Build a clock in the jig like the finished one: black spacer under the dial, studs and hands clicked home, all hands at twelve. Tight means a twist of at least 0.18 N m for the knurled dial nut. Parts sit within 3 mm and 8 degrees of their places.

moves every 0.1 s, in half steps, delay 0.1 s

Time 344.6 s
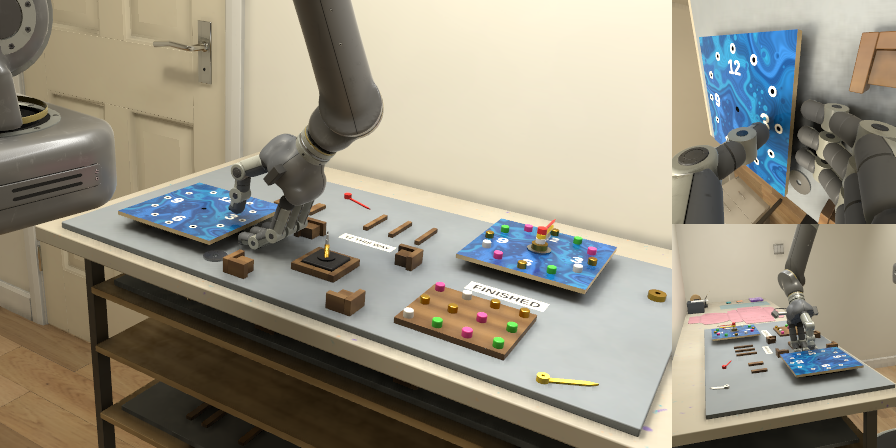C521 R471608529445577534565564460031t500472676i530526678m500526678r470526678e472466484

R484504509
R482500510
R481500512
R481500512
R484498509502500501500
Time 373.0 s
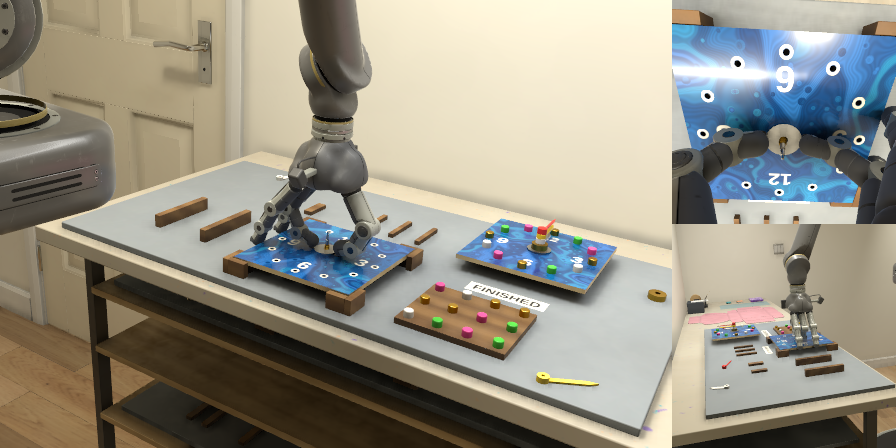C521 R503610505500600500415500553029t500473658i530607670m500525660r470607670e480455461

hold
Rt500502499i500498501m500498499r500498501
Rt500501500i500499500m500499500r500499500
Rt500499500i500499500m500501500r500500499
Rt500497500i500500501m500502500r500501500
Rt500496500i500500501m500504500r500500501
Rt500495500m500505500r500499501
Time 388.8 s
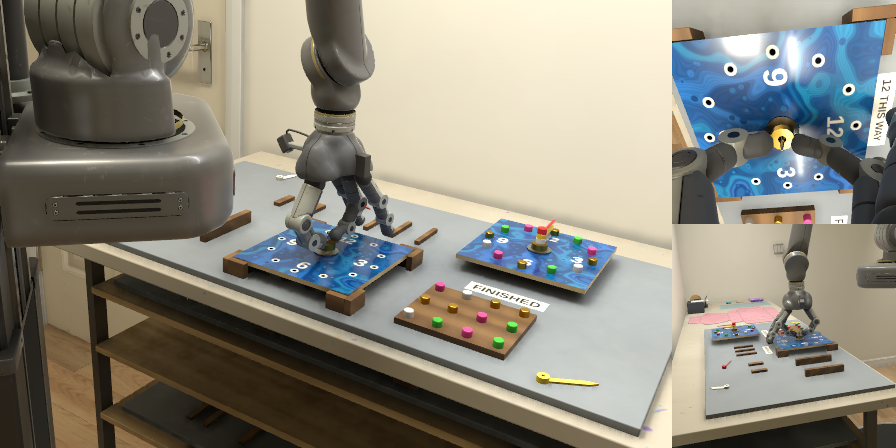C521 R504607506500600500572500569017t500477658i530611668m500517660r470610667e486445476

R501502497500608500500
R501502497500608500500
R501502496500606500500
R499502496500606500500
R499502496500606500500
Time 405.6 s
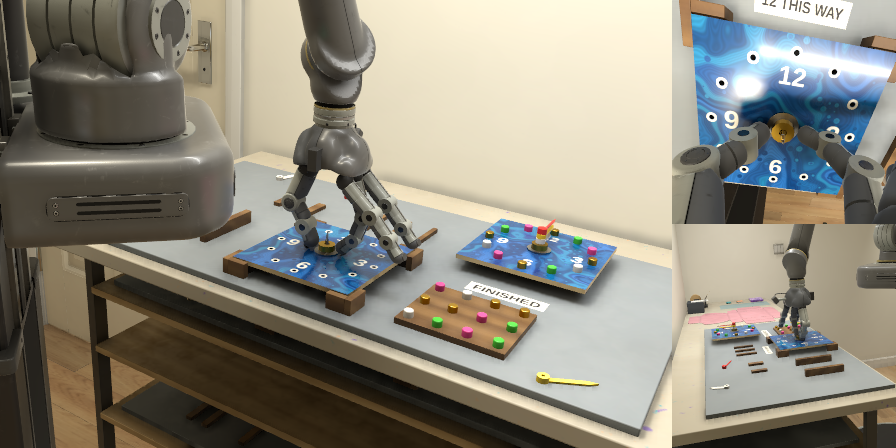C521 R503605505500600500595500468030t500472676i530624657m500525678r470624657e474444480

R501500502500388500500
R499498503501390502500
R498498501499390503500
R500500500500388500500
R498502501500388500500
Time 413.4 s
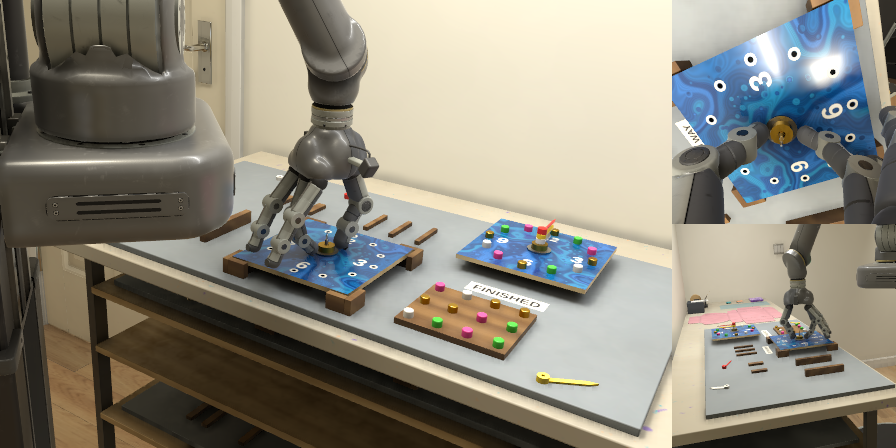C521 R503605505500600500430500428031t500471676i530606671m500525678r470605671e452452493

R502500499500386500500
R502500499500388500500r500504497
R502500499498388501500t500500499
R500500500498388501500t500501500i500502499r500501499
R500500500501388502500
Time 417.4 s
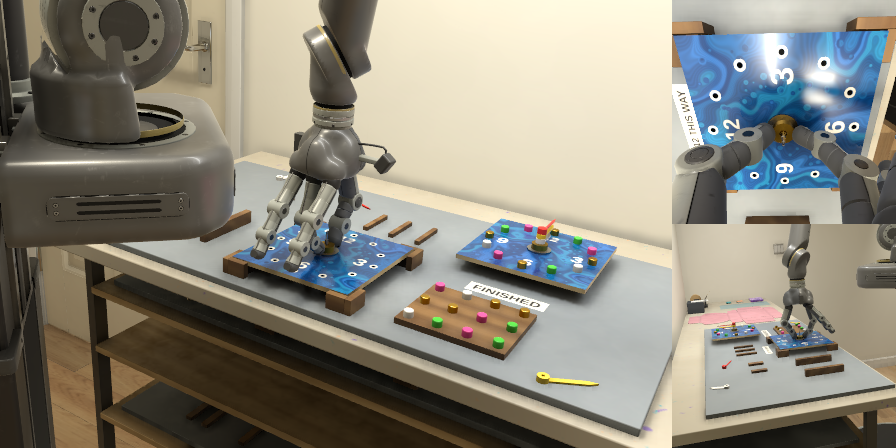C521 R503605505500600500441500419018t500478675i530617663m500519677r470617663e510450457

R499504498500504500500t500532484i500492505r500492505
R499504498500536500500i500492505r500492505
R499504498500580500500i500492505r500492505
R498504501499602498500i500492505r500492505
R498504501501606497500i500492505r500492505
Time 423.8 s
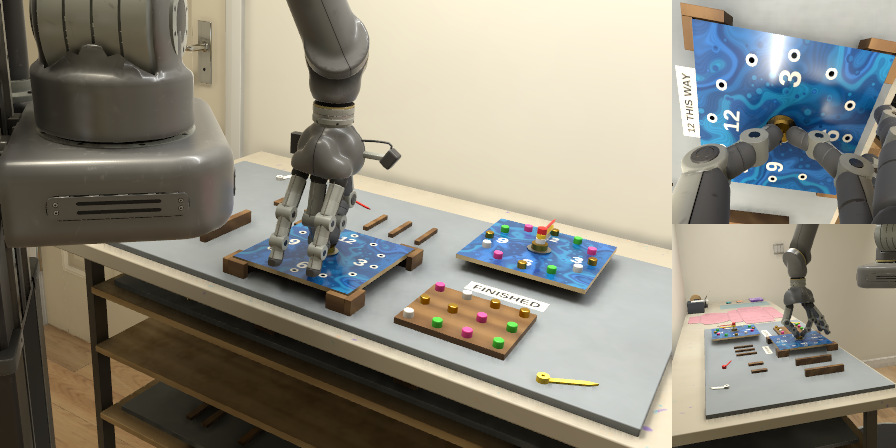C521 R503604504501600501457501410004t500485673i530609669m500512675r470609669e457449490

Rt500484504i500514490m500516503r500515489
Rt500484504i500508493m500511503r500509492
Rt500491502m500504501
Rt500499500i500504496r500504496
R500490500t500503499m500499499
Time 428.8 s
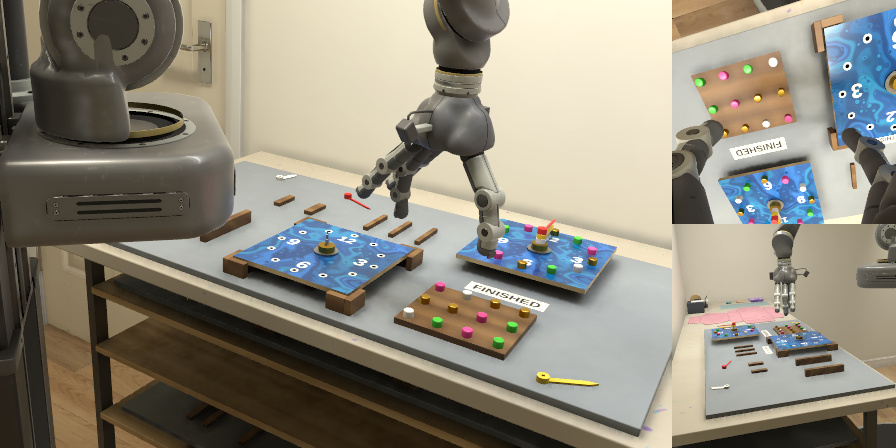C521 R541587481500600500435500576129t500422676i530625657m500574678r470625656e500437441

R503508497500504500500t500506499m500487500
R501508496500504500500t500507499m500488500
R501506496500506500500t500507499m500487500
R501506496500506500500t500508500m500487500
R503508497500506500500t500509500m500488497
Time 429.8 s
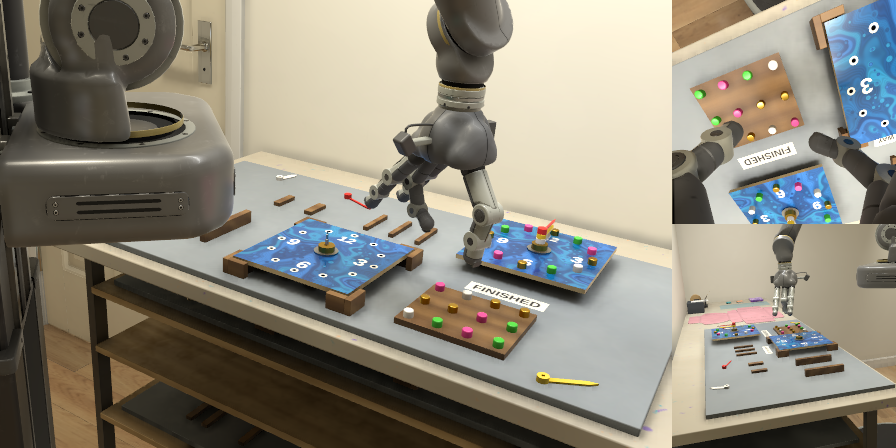C521 R543591479500600500443500582067t500444676i530625657m500534662r470625656e503439442

R503508497500508500500t500512491m500490499
R503510495500510500500t500512487m500488500
R503510495500510500500t500512484m500495500
R503510495500510500500t500511489m500495500
R503510495500510500500t500509494m500497500
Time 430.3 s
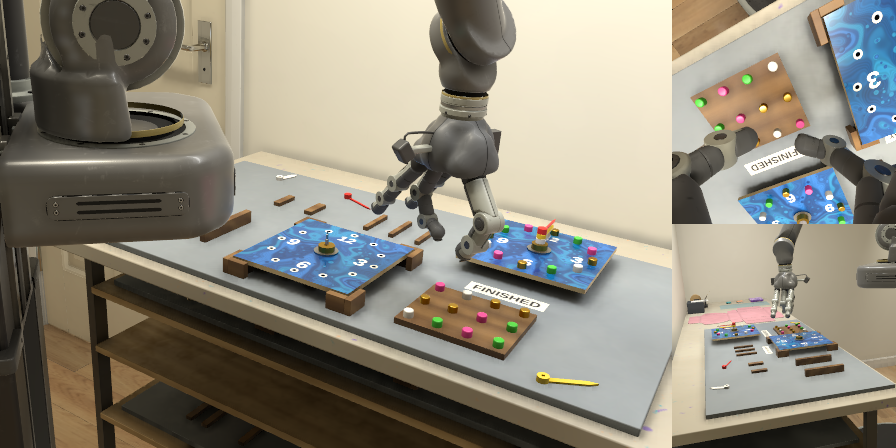C521 R544593478499600500451500587035t500463661i530625657m500521660r470625656e505440443

R503508495500510500500t500507498
R502508493500512500500t500506500
R502510493500510500500t500506501
R503510495500510500500t500506500
R503510495500510500500t500505500
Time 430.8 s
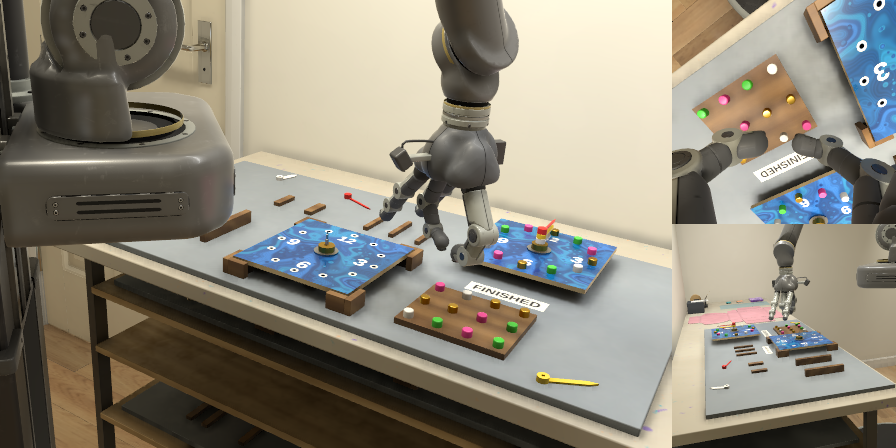C521 R544596476499600500460500592022t500473658i530625657m500518660r470625656e506442444

R503510495499510498500t500505500
R503508495499510498500t500500499m500499500
R503508495500512500500t500503498i500497503m500493497r500497503
R503510495500512500500t500500499i500501500m500499500r500499500
R503510495500510500500t500504499i500497503m500495498r500497502
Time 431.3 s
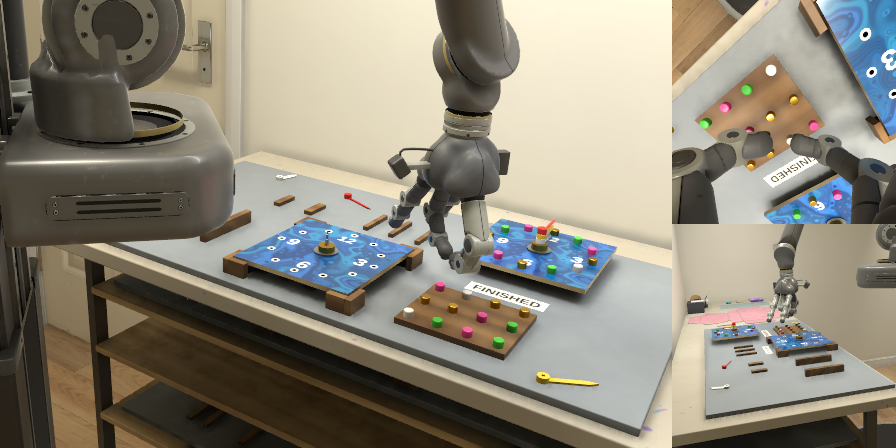C521 R545599475500600500471500596014t500477657i530624658m500514659r470624658e508443446

R503510495500510500500t500502501i500501499m500504501r500501499
R503508495500508500500r500505496
R503506495500506500500r500505496
R501506497502506499500i500504496m500502501r500503497
R501506497
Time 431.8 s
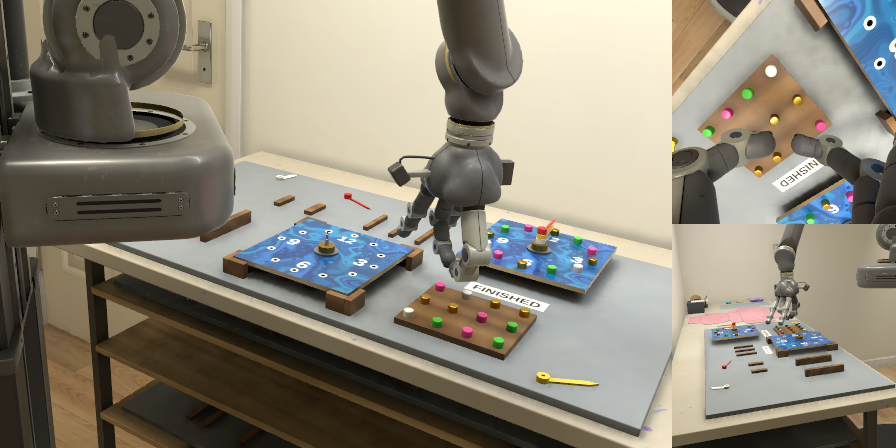C521 R546601474500600500479500598015t500479658i530622660m500518660r470624658e509445446

R503506497500504500500r500501499
R503506495500506500500i500504496r500503497
R501506496500504500500r500504496
R501506496500504500500i500503497
R501506497500504500500
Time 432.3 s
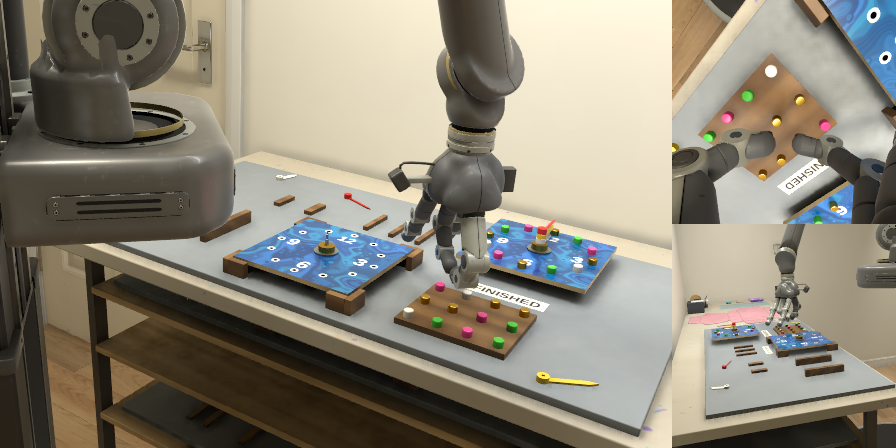C521 R546603473500600500482500598016t500479658i530622660m500518660r470622659e510446446

R501506497500504500500r500504496
R501506497500506500500
R501506497500506500500
R503506497500504500500i500503497
R503506497500504500500
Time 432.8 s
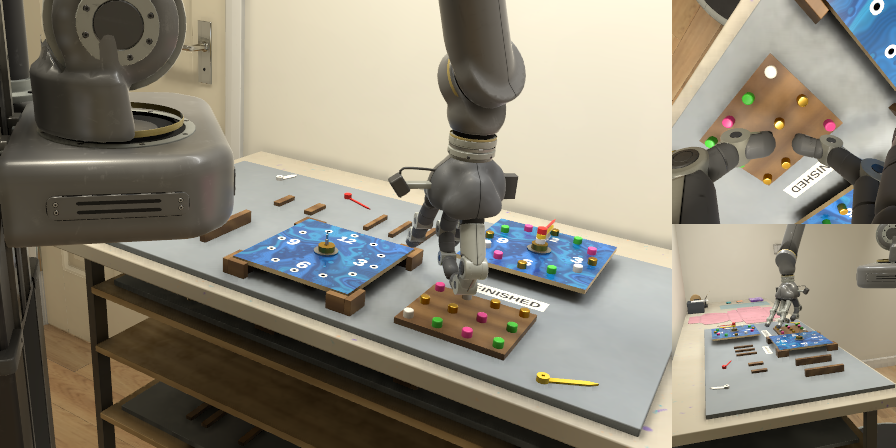C521 R547605472500600500487500599016t500479658i530621660m500518660r470622659e511447447

R501506497500504500500
R501506497500504500500i500503497
R501506497500504500500
R501510497
Ri500503497
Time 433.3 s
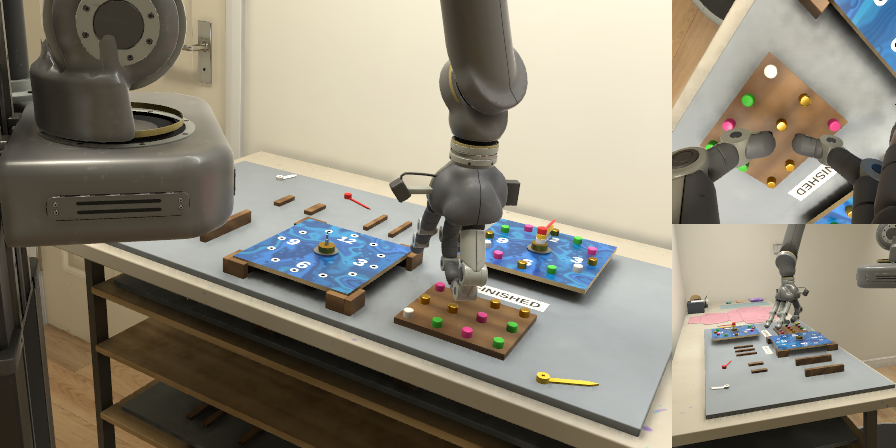C521 R547607471500600500491500600016t500479658i530619662m500518660r470622659e513448448

R500502500
Ri500503497
Ri500503497
Ri500503497
hold
Ri500505496
R501500502i500506495
hold
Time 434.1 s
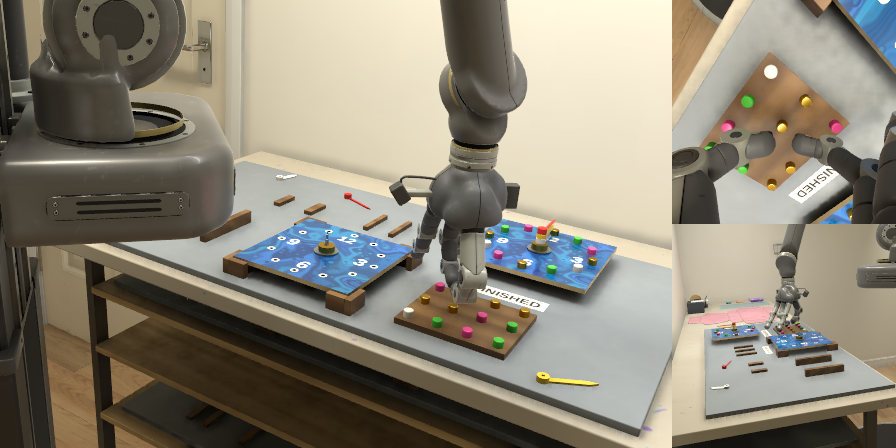C521 R547607471500600500491500600016t500479658i530616665m500518660r470622659e513449448

Ri500505496
Ri500505496
Ri500505496
R500504500i500504497
R499514498
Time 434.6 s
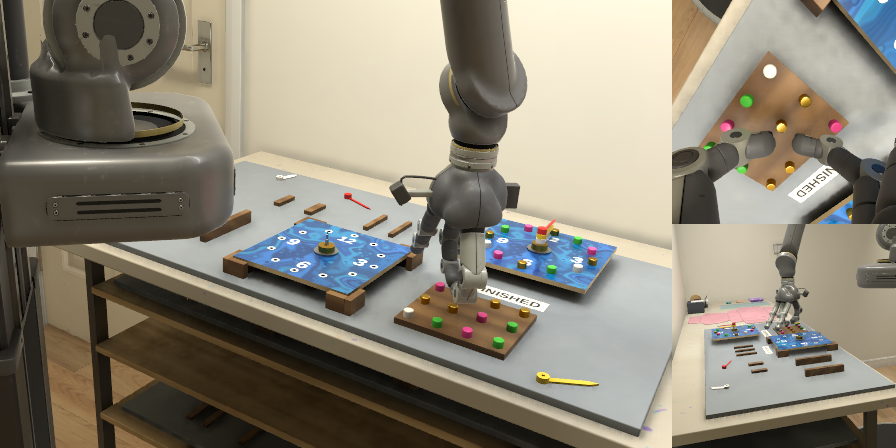C521 R547607472500600500491500600016t500479658i530622659m500518660r470622659e513449448

R501524496499498498500
R499526498
R498518501
R499508498
hold
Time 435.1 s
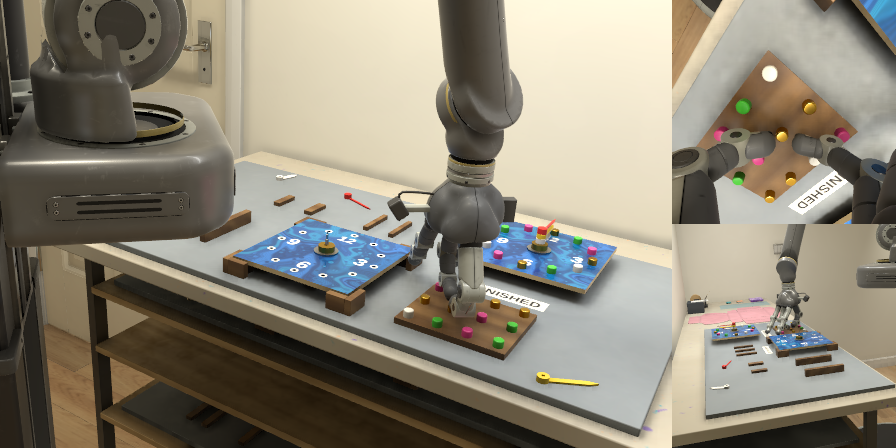C521 R547613471500600500490500599016t500479658i530624658m500518660r470622659e516452450

hold
Rt500505500m500495500r500503497
hold
R500500500m500495500
Rt500504500m500495500
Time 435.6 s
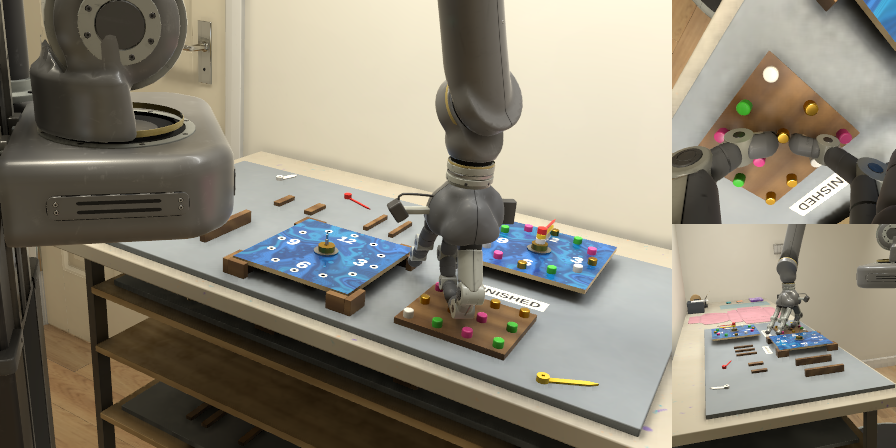C521 R547613471500600500490500599008t500483658i530624658m500514660r470621660e516452450

Rt500500501m500498500
Rt500500499i500499500m500497498r500502498
R500500500i500497503r500499500
R500492500t500502498i500496503m500496498r500498502
R500484500i500497502m500497499r500499501
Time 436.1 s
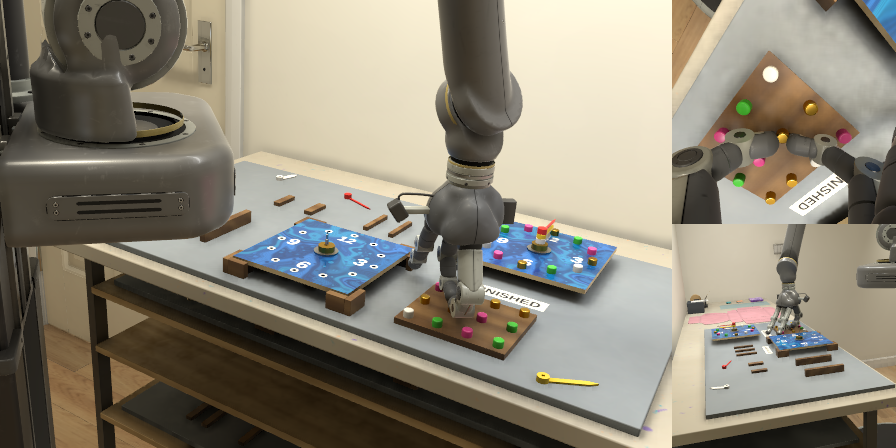C521 R547612471500600500490500599007t500483658i530620661m500512660r470617663e516452450

R500474500t500503499i500498502r500500499
R496470508i500494504r500500499
R484474528
R468482552i500496503r500494504
R454484575i500497502r500495504
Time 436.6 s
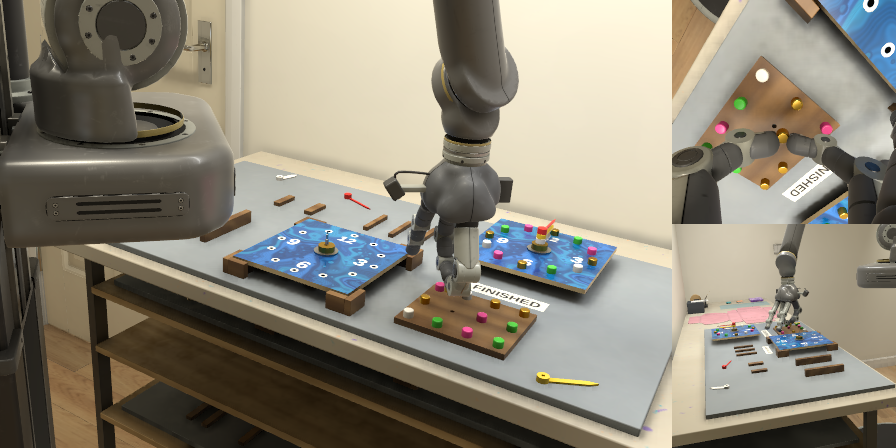C521 R544606477501600500490500599007t500483658i530613666m500513660r470616664e510447451

R445486586
R443488591
R441490594
R441490594
R443490591501500502500
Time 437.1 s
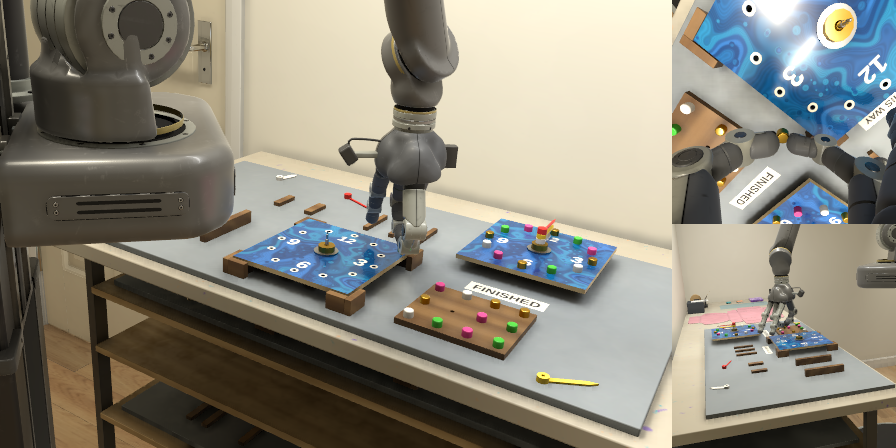C521 R528602503501600500490500599007t500483658i530611668m500513660r470612667e498446466

R444492589
R449492583e460506546
R456492568e463506537
R469496548e480506523
R486502523e495506512
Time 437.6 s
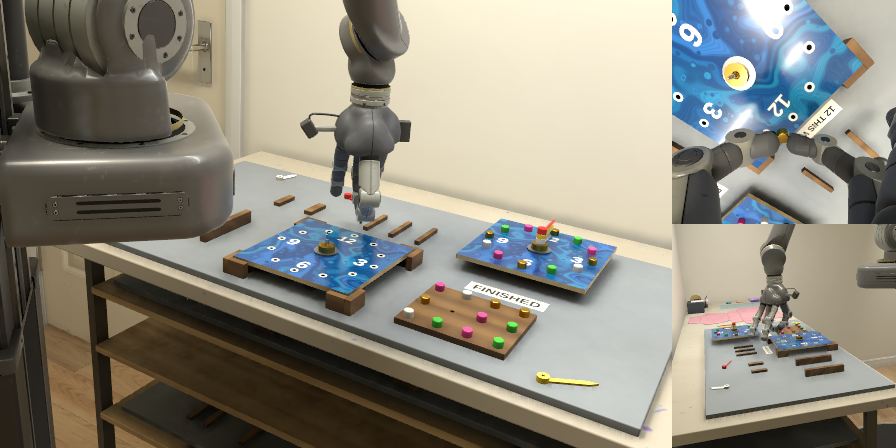C521 R515600523500600500490500599007t500483658i530611668m500513660r470612667e489448477

R498508507e504506505
R502506499e504504501
Re502500499
hold
hold
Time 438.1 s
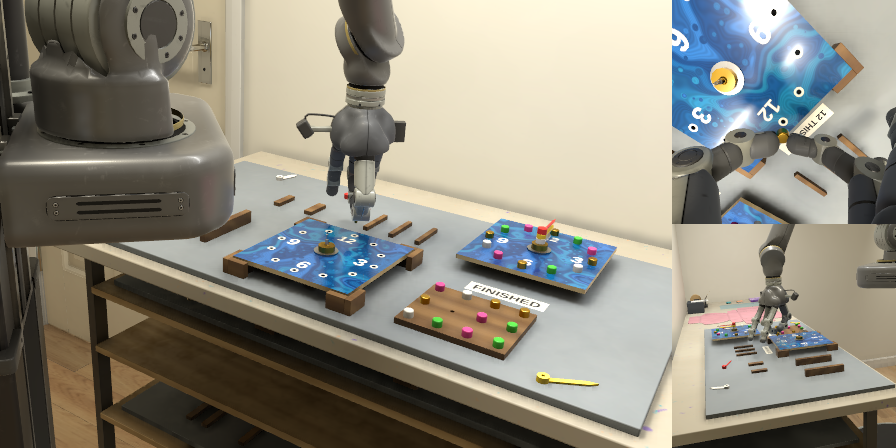C521 R515601524500600500490500599007t500483658i530611668m500513660r470612667e490449477

R498516501
R496530501
R498532501
R500524500
R499512498
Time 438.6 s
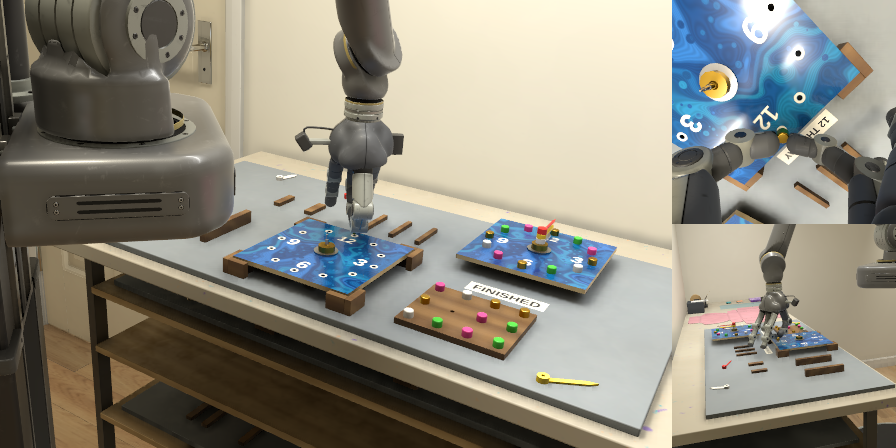C521 R514607524500600500490500599007t500483658i530611668m500513660r470612667e491452480

R499504498
hold
R500500500
Rt500504497m500494497
R500502500t500511494m500484491r500499500
R500506500t500518489i500497502m500474482r500496502
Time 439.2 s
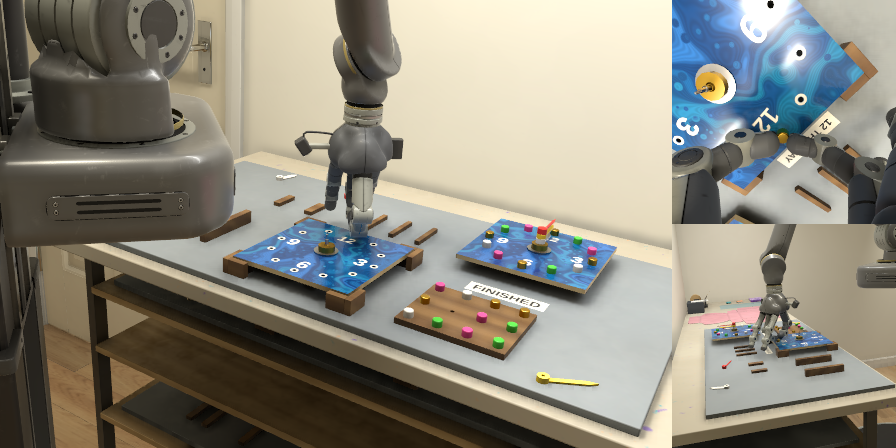C521 R514608524500600500490500599006t500483658i530611668m500513660r470612667e492453481

R500516500t500522485i500493504m500468476r500493504
R500524500i500492505r500492505
R500526500t500521486i500492505m500467476r500492504
Ri500492504r500492504
Rr500493504
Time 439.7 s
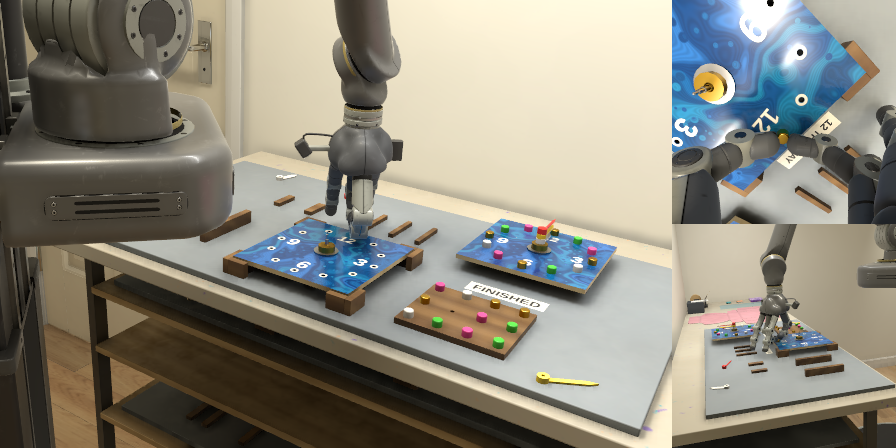C521 R514609524500600500490500599007t500483657i530602673m500513659r470602673e492453482

Ri500495502r500495503
R500522500t500517490m500474483r500497501
R500512500t500506497i500501500m500490495r500501499
R500502500t500499500i500502499m500500501r500503498
R499492498t500498500m500502500
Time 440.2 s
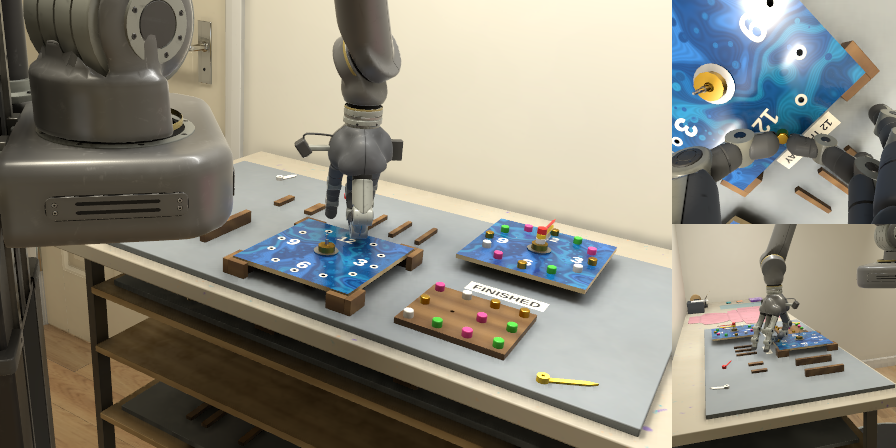C521 R514609524500600500490500599007t500483657i530598675m500513659r470596675e492453482

R499482498t500496500m500504500
R500470500t500497500
R503468497i500512493m500504500r500512494
R519480475500502500500i500516491r500515491
R541496449i500516490r500520487
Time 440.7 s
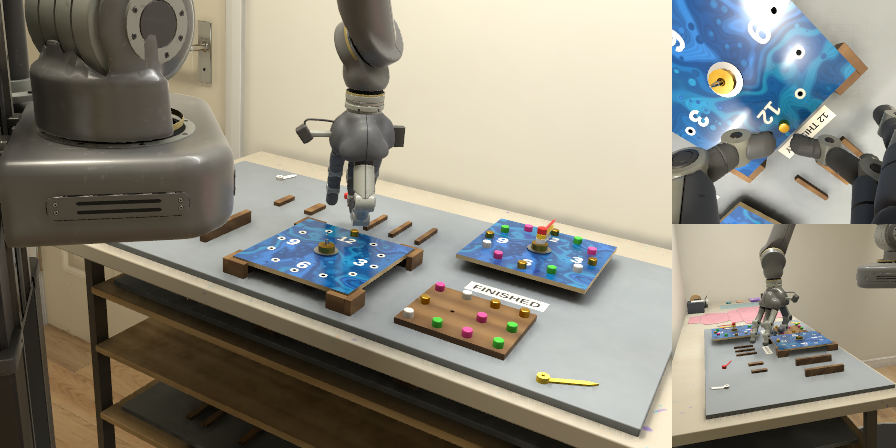C521 R515603523500600500490500599014t500480657i530604671m500517660r470604671e490450478

R559502427500504500500i500514490r500514490
R569502411500506500500i500511491r500511492
R574502408500506500500r500506495
R574504408498506501500i500505496
R573504406498506501500r500502498
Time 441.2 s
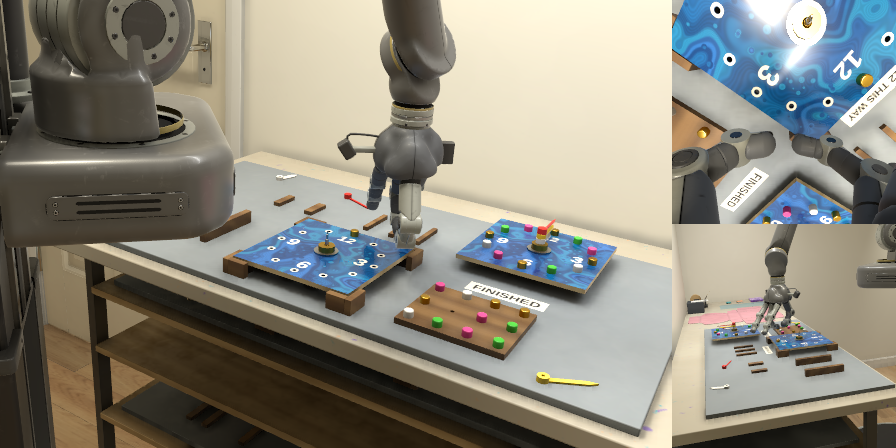C521 R535603498500600500495500600015t500480657i530624658m500518660r470623658e503447463

R573502406500508500500
R573504406499508498500
R574506408499506498500
R574508410500506500500
R571510411500506500500
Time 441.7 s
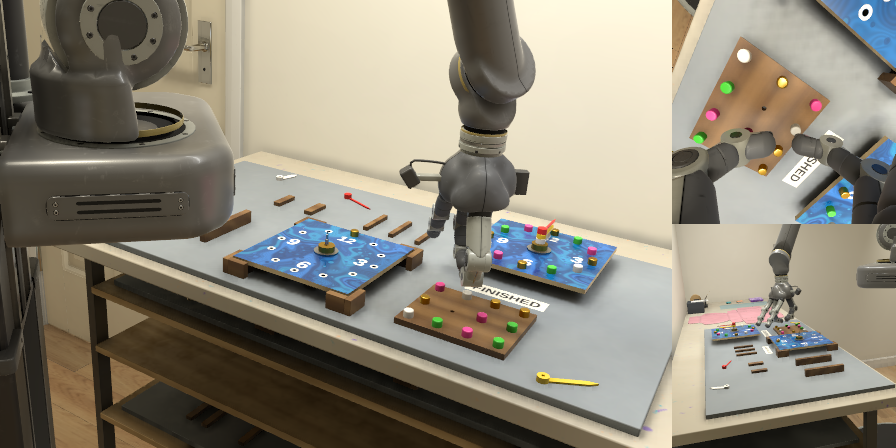C521 R553604475500600500501500600015t500479657i530625657m500518660r470624657e512448451

R558510425
R544508446499502498500
R523506474
R506508492
R500506500
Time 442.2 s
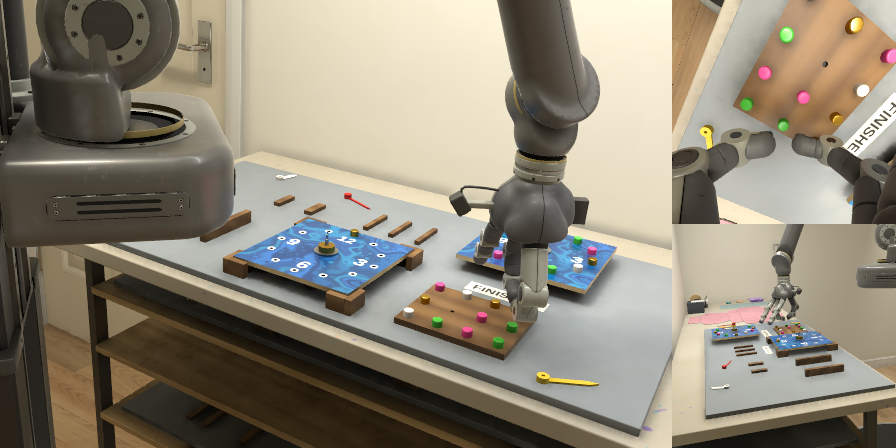C521 R565607460500600501503499600015t500479657i530625657m500518660r470624657e520452439

hold
hold
R496512501498500501500
R496526501
R499528503
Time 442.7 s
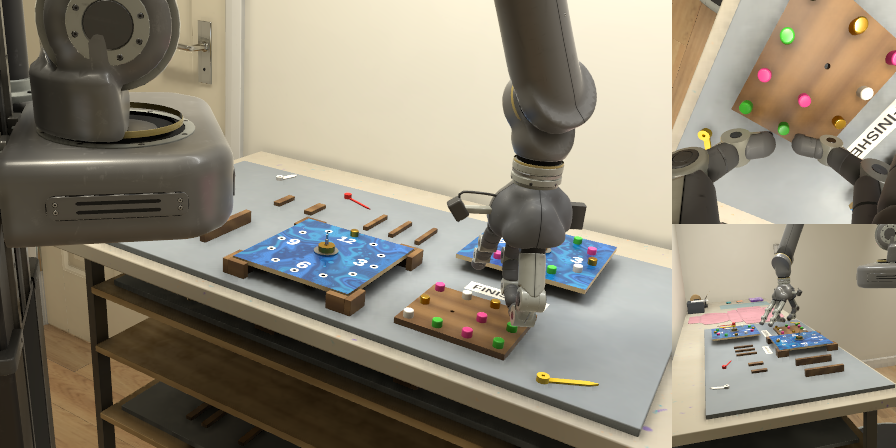C521 R565610460500600499503501600015t500479657i530625657m500518660r470624657e521454441

R498520501t500504501m500496501
R499510498t500505501
Rm500495500
R500500500t500504500m500495500
Rt500501500m500498500
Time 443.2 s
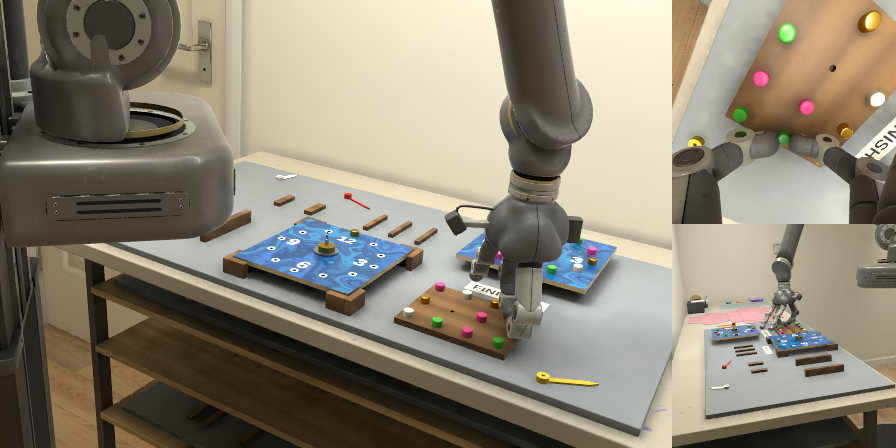C521 R565613460500600499503501600008t500483658i530625657m500514660r470624657e523456442

Rt500500499i500498501m500497499r500498502
Ri500496504r500495504
R500494500t500502498i500494505m500496498r500494505
R500486500i500492506r500493506
R500476500m500497499r500494505
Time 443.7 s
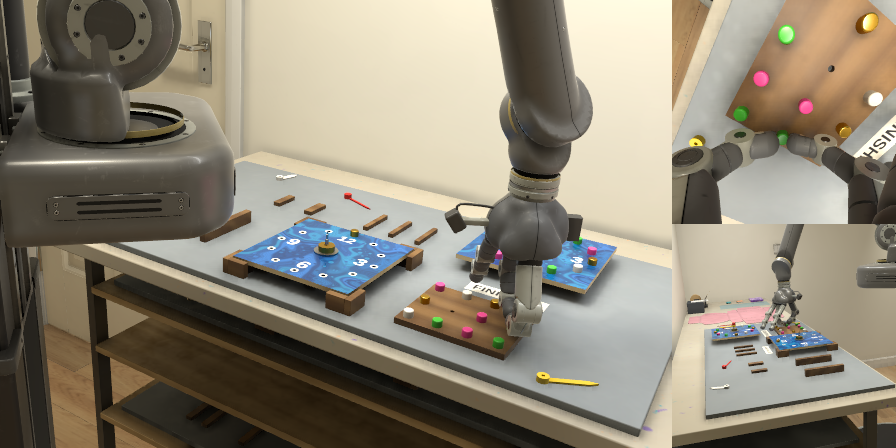C521 R565612460500600499503501600007t500483658i530620661m500513660r470620661e522456442

R497470505i500494505r500493505
R481472525i500495503r500494504
R460480552501500502500
R442484577
R432486591
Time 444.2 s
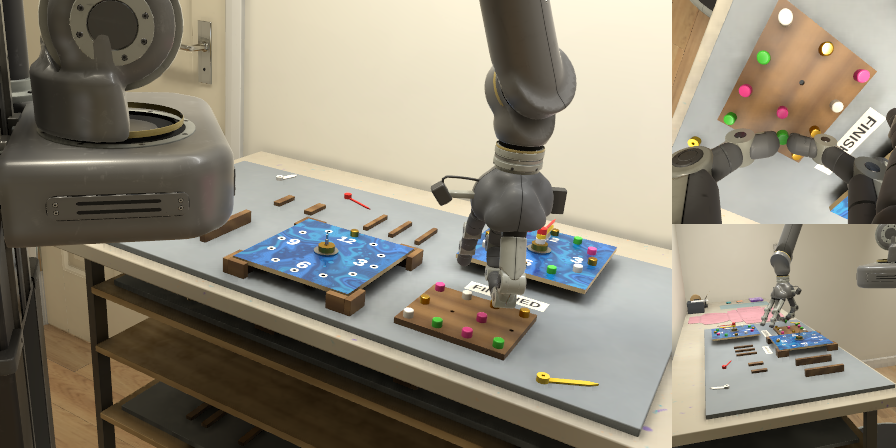C521 R559605468500600500503500600007t500483658i530611667m500513661r470612667e517451443

R425488595e452486567
R426490597e451488566
R426490597
R427490594
R427490594
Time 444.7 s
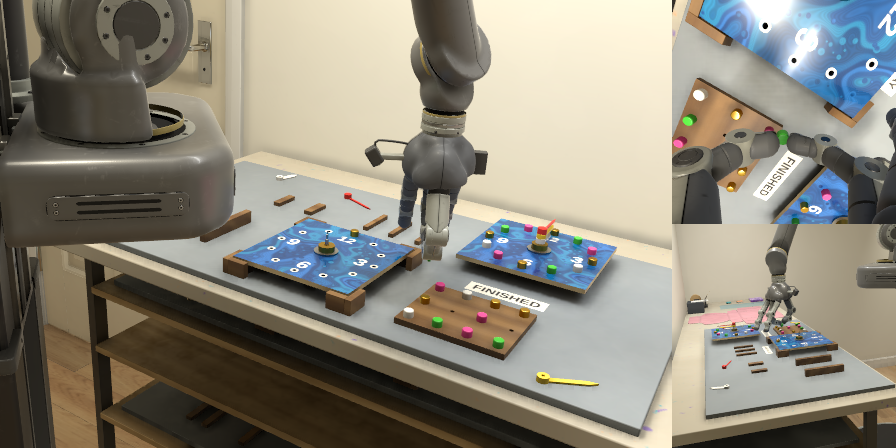C521 R536602497500600499504501600007t500483658i530611667m500513661r470611667e502447463

R429490594
R440492577
R457496556
R478502530
R494508508
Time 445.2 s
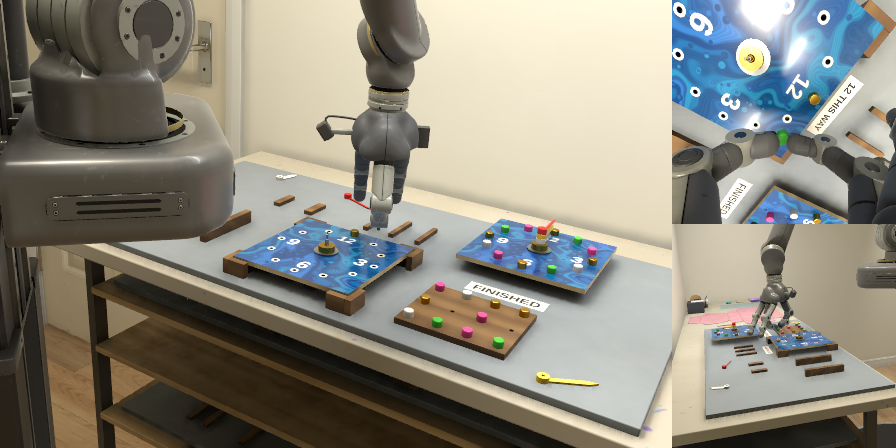C521 R522600515500600499503501600007t500483658i530611667m500513661r470611667e493447472

hold
R499502498
hold
hold
R500516500
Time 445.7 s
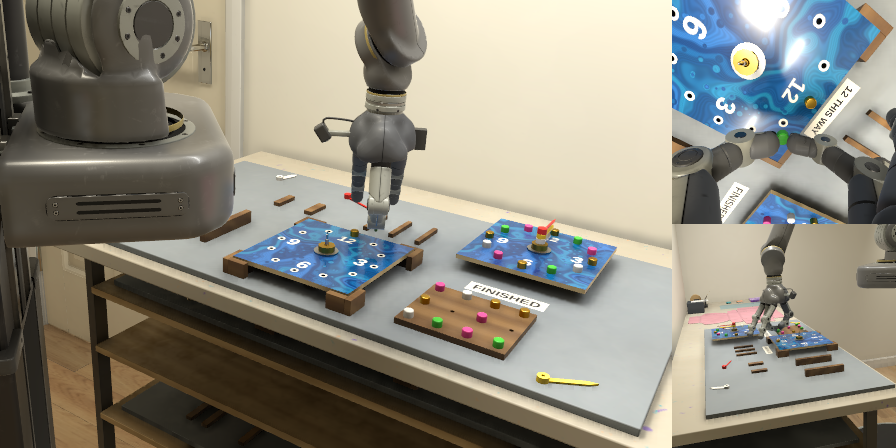C521 R522601516499600500503500600007t500483658i530611667m500513661r470611667e493448473

R498532501
R498534501
R498524501
R500512500
hold
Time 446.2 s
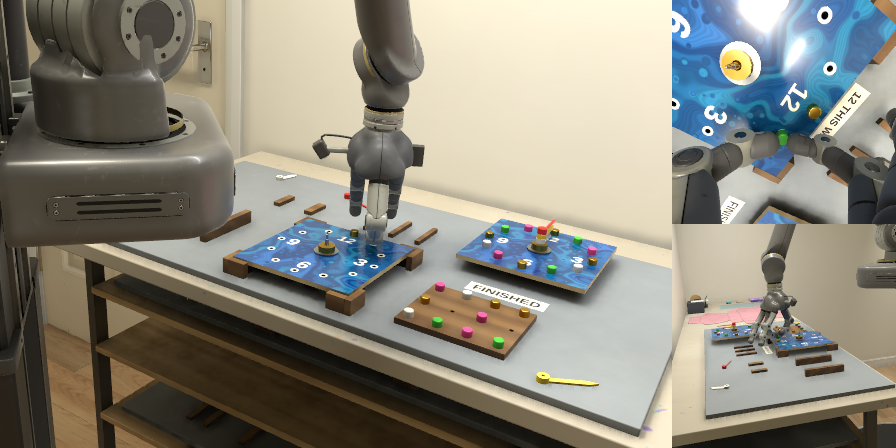C521 R521608516499600500503500600007t500483658i530611667m500513661r470611667e496452477

hold
R499502498t500504498i500501500m500493496
R500506500t500510495m500484490
R500516500t500517490i500497503m500474481r500496502
R500526500i500493504r500493504
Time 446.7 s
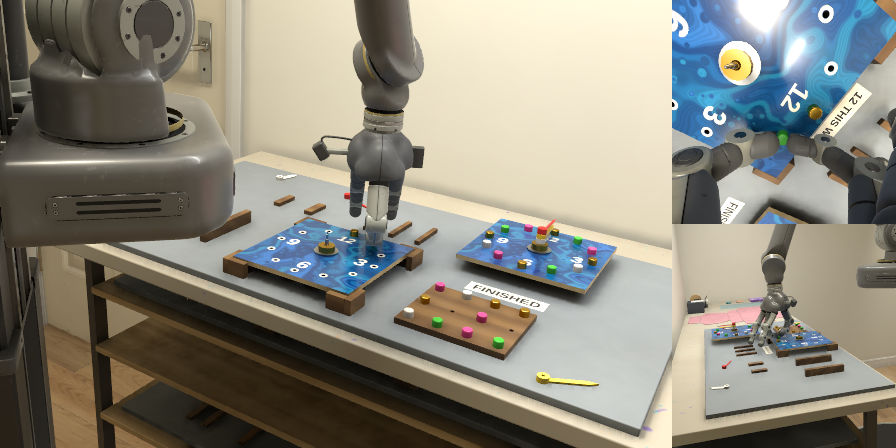C521 R521608516499600500504500600006t500483658i530612667m500513660r470611667e496452477

R498526501t500518489i500493504m500473482r500493504
R498522501i500495503m500472482r500495503
Rt500519490i500495503m500471482r500495503
Rt500519489i500494503m500471481r500495503
R498520501t500515492i500496502m500477486r500497502
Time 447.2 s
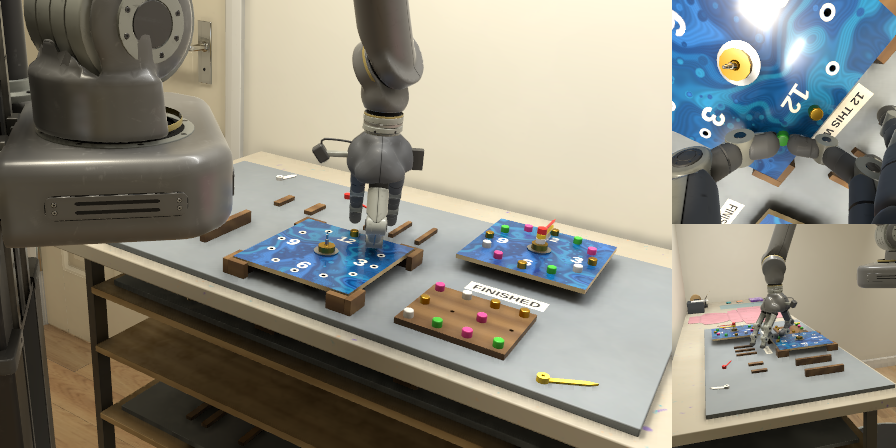C521 R521609516500600500504500600007t500483657i530602673m500513659r470602673e496453478

R498510501t500505498i500501499m500491497r500501499
R498500501t500499500i500505498m500500501r500503498
R498490501t500498500m500502500
R497482499t500497500m500503500r500502499
R500470500
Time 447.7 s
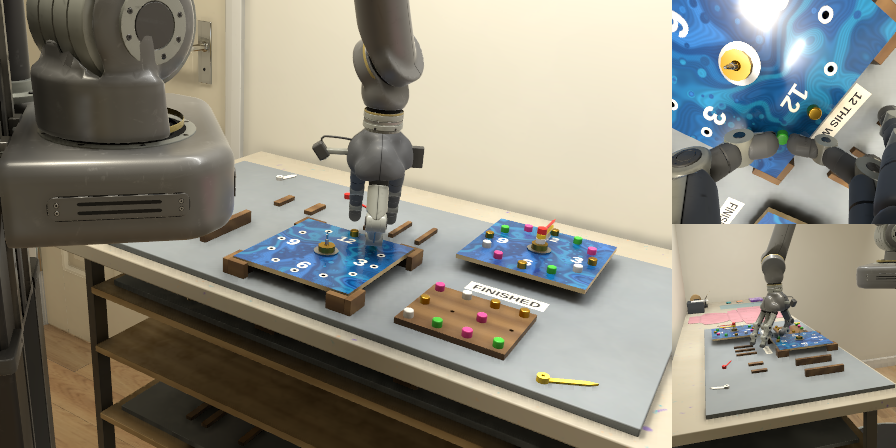C521 R521608516499600500503500600008t500482657i530605672m500514659r470603672e496452477

R503468497i500508494m500503500r500510494
R518480478500502500500i500512491r500515490
R533496452500506500500i500514490m500502501r500516489
R549502430500510500500i500512491r500512491
R558502417500512500500i500508493
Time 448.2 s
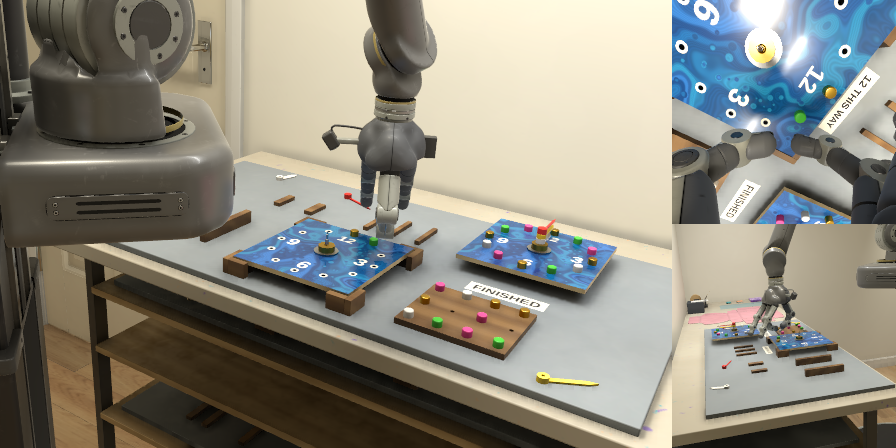C521 R526603509500600500506500600014t500480657i530618663m500517660r470618662e496448471

R560502412500514500500t500500501i500505496r500504497
R562502409500516500500r500503498
R562502411500516500500i500502499
R562502411499516498500
R562504411499514498500
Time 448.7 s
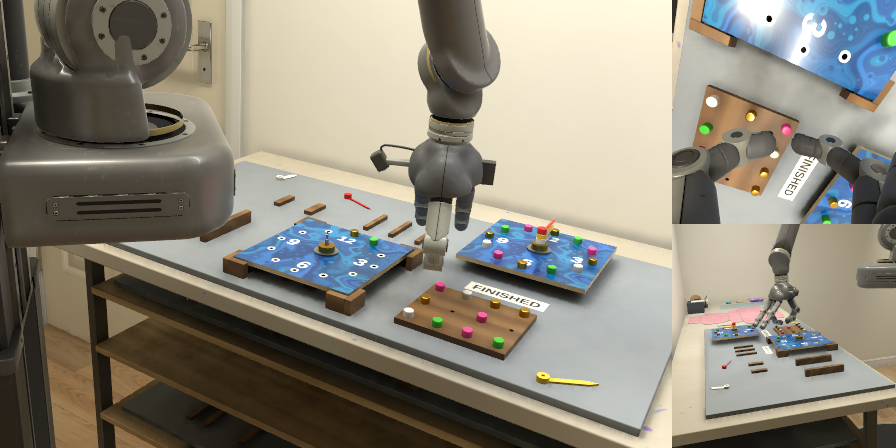C521 R543603484500600500521500598014t500480658i530625657m500518660r470625657e506447458

R558508417500512500500i500501499
R548512433500508500500
R535514451500506500500
R518514476
R504512492
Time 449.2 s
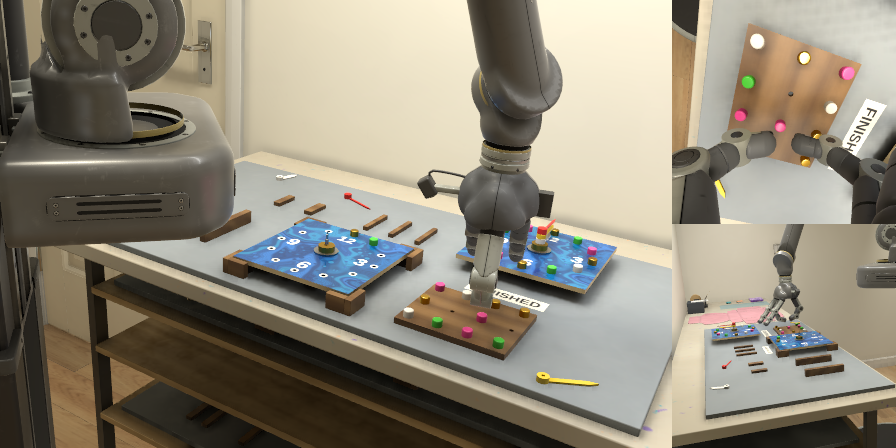C521 R557606466500600501529499596014t500480658i530623658m500518660r470625657e515449446

hold
hold
hold
R498512501497500499500
R496526501
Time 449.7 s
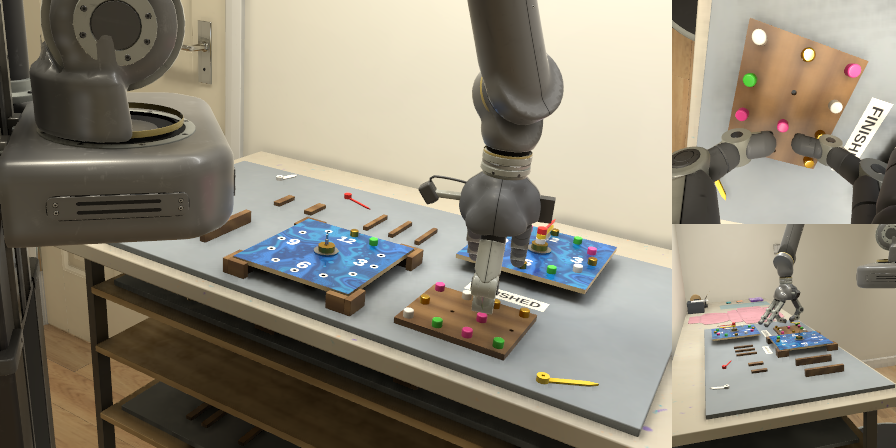C521 R557608465500600500529500596014t500480658i530623658m500518660r470625657e516450446

R499526503
R500520500t500504500m500496500
R499510498t500505500m500495500
Rt500505500m500495500
Rt500504500m500495500
